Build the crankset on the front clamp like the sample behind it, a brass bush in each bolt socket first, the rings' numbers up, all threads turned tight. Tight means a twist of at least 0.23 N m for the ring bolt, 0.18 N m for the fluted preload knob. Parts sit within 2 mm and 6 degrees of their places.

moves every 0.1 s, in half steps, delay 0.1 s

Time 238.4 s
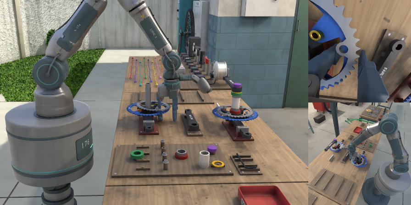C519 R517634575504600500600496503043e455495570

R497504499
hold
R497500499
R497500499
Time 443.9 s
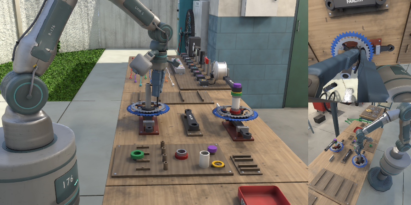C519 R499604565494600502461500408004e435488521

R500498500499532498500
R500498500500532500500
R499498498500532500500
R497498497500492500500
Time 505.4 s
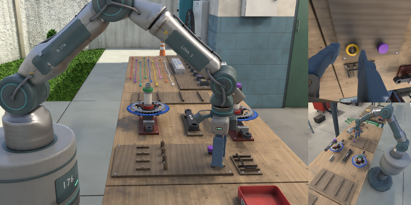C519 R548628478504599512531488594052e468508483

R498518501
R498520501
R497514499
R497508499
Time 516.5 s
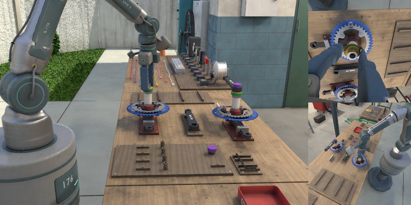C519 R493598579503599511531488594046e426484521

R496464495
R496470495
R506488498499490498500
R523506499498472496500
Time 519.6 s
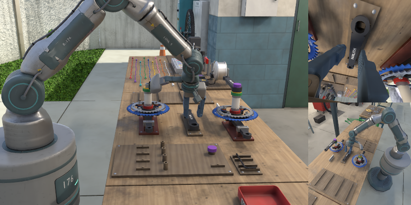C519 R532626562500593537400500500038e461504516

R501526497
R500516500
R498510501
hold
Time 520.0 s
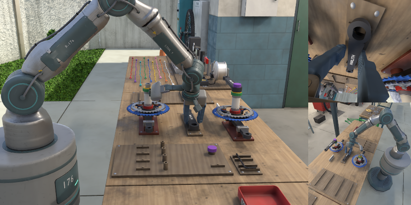C519 R532631562500591541400500500038e464507515

hold
hold
R497496499500500500462
hold
hold
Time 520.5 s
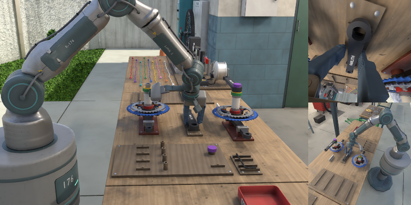C519 R532632562500591541400500500037e465507515

hold
hold
hold
R497472499
R497452499
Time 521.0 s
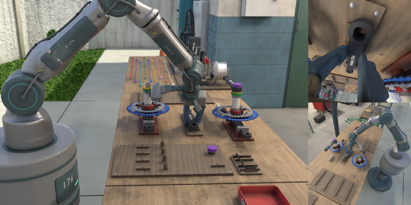C519 R532632562500591541400500500030e465507515

R497452499
R496468500
R487472510
R468464522
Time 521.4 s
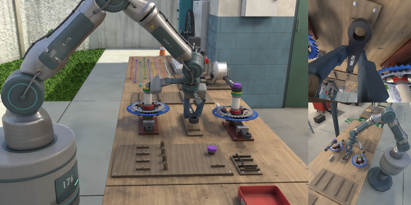C519 R532624562500591541400500500030e461504515

R445446540
R427430554
R418422562
R416422563
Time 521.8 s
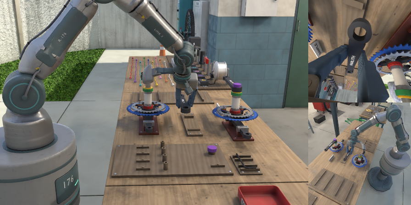C519 R522614570500591541400500500030e451496517

R420422562
R424426558
R434436549
R445448540
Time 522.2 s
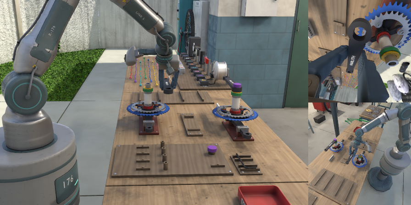C519 R506599584501591541400500500030e436487518

R461462527
R476476516
R488486507
hold
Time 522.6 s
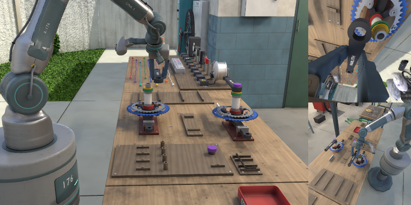C519 R498591591500591541400500500030e428484518

hold
hold
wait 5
R493496499
R484498498
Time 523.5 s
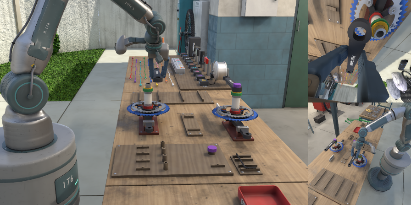C519 R497591591500591541400500500030e428484518

R471498497
R462498498
R460498497
R464500498
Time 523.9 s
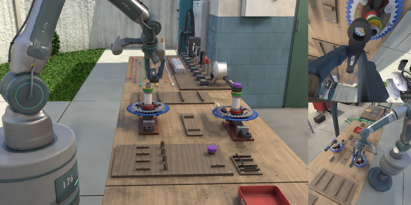C519 R492591591500591541400500500030e425483517

R474502496
R484502498
R491502499
R496502500
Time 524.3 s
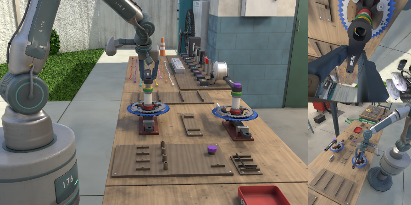C519 R487592591500591541400500500030e422481516

hold
R498500496
R497500497
R497500499
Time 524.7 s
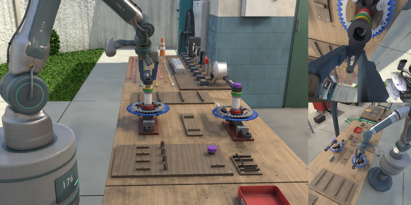C519 R487593591500591541400500500030e423482516

R497500499
hold
hold
hold
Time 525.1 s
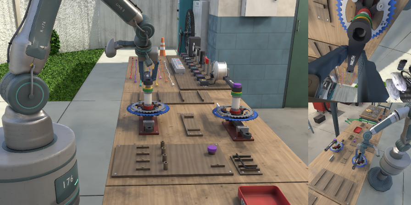C519 R487594591500591541400500500030e423482517

R497500497
R497504499
R497508499
R497510499
R497508497
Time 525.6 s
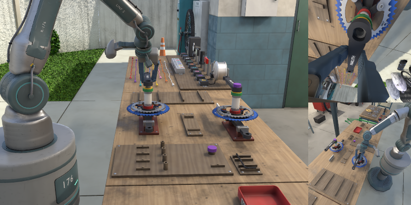C519 R487595591500591541400500500030e423482517

R498504496
hold
hold
R497498499500500500510
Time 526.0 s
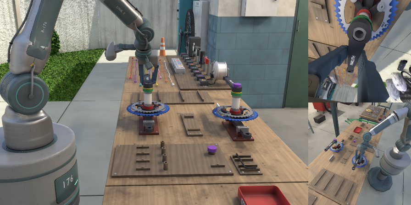C519 R487597591500591541400500500030e424482517

hold
hold
hold
hold
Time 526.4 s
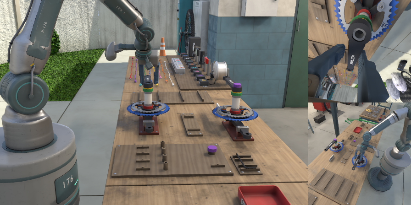C519 R487597591500591541400500500040e424482518

R495496498
R494492496
R495476489
R497458482
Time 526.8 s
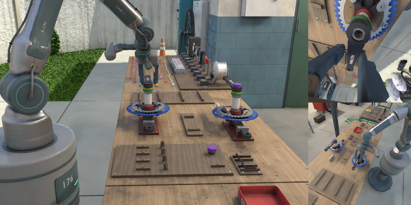C519 R486597591500591541400500500040e424482517

R498452484
R500460489500500500505
R512480478498500501500
R526496454494498500500
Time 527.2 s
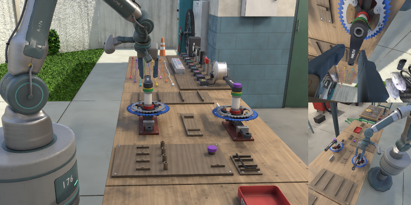C519 R486589588500591541400500500040e420480514

R545504421489498500500
R559506397486498502500
R566510384484498502500
R568512383484498502500
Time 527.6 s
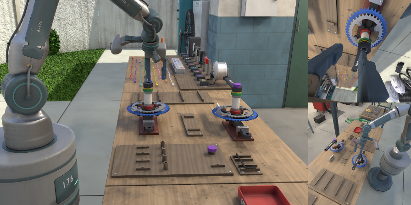C519 R495589573498594535400499499045e423481511

R568514383484498502500
R568518383481498501500
R569526385481500501500
R568534387483500501500
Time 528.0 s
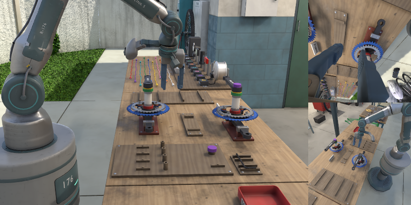C519 R510592549495597525400496497045e433484507

R566542388483498501500
R564546389483498501500
R563550391483500501500
R561554392483500501500
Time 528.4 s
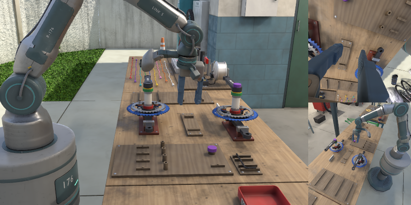C519 R524601525493599514400493497045e446490503

R562556394483498501500
R560556399485498500500
R546560422487500501500
R528562447491500499500
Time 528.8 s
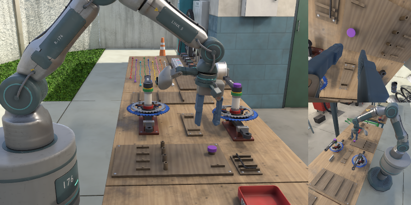C519 R537613503491600504400491496045e460500497

R513552475
R504536490
R499516498
hold
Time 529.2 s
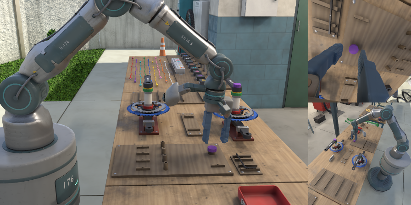C519 R541624496491600500400491497045e467506495

R498498501
hold
hold
hold
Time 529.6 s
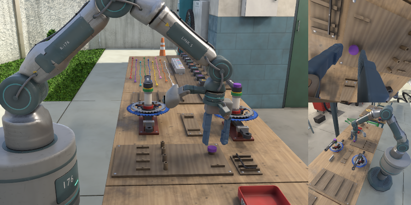C519 R541625496491600500400491497045e467507495

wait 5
R497504499500500500494
R497514499
R496522500
R497522499
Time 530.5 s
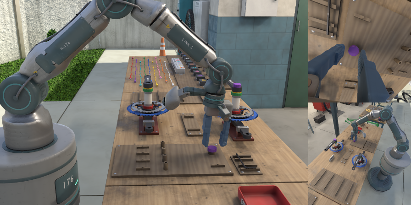C519 R541627496491600500400491497039e468507495

R497518499
R499510498
hold
R499498498
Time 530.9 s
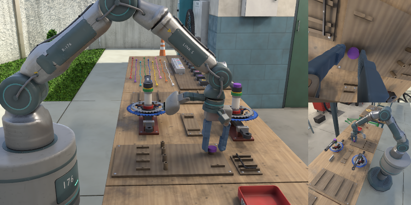C519 R541631496491600500400491497039e469509495

R497498499500500500487
hold
hold
hold
hold
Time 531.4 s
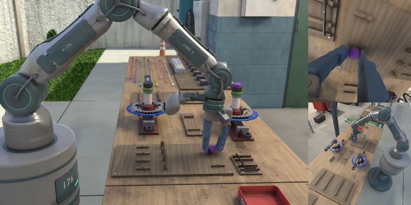C519 R541631496491600500400491497030e470509495

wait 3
R497488499
R497480499
R497476499
R496478502
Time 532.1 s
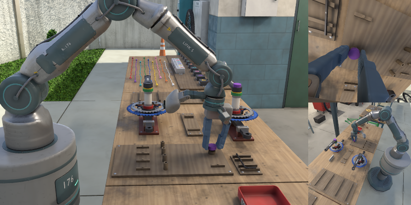C519 R541629496491600500400491497030e469509495

R486476519
R469472541
R448460567
R433448589
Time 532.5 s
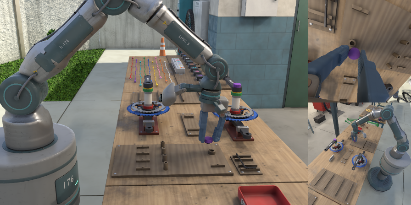C519 R537624502491600499400491497030e465505497

R425442601
R424442603
R423444601502500504500
R425444601
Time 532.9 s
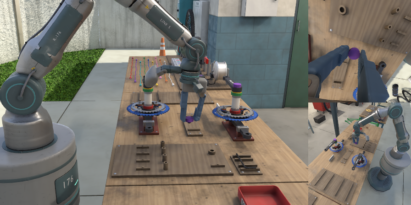C519 R522612523492600499400492497030e452494506

R425442601
R423442601
R423442601
R424442603
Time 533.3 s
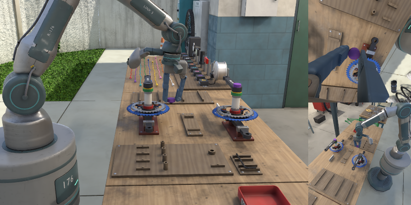C519 R507601545491600499400491497030e439488513

R426444602502500504500
R428446597
R438452584
R449464569
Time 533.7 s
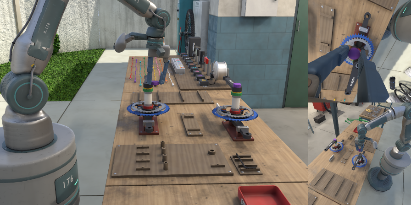C519 R492590566490599498401490497030e429484518

R466488544
R482510520
R493512505
hold
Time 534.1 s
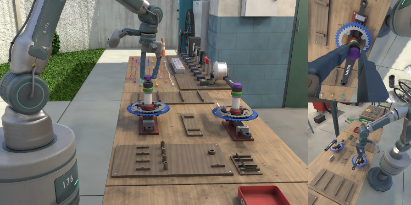C519 R487589574489599499401489497030e426484521

R497498499
hold
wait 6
R497502499
R497506499
